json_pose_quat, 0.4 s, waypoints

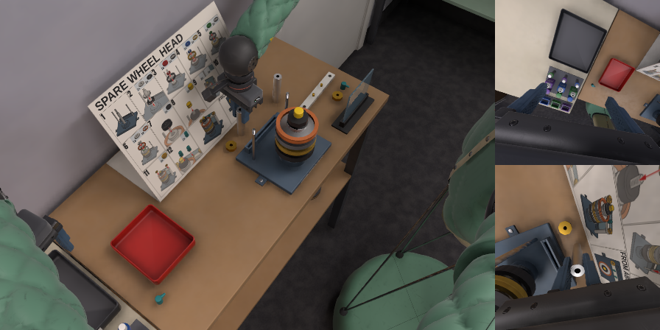R 683 -2 938, 0 0 -100, 96 -26 0, 21. L 709 594 1185, 0 0 -100, 0 -100 0, 110. Camera 298 659 1903, 26 -47 -84, -88 -47 -1
{"right": {"position": [0.683, -0.002, 0.938], "rotation": [0.001, -0.795, -0.606, 0.002], "gripper": 0.021}, "left": {"position": [0.709, 0.594, 1.185], "rotation": [0.001, 1.000, 0.000, -0.001], "gripper": 0.110}}

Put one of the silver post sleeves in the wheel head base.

{"right": {"position": [0.683, -0.003, 0.942], "rotation": [0.001, -0.795, -0.607, 0.001], "gripper": 0.000}, "left": {"position": [0.708, 0.594, 1.185], "rotation": [0.000, 1.000, 0.000, -0.001]}}
